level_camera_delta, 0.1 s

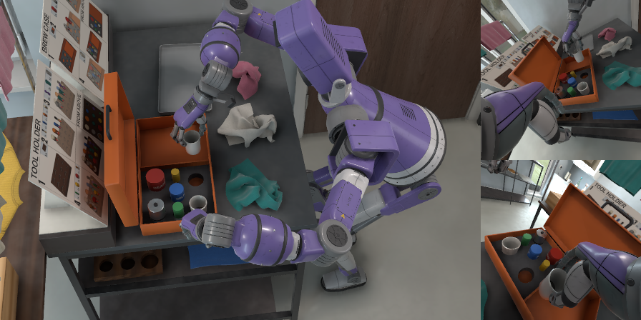R -169 1573 1218, 0 100 0, -86 0 -50, 45, tips 15 16 124, 24 76 125, 7 76 126, -10 42 56. L -120 1525 852, 0 100 0, 60 -1 -80, 32, tips 15 -23 124, 21 -70 126, 4 -70 125, -12 -70 122. Base. Camera 2507, -1 81 58, 100 2 0

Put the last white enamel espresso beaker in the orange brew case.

R503505461500494500485t501513498i499494499m500494499r500500500 L500500500500500500499t500500500m500500500r500499500
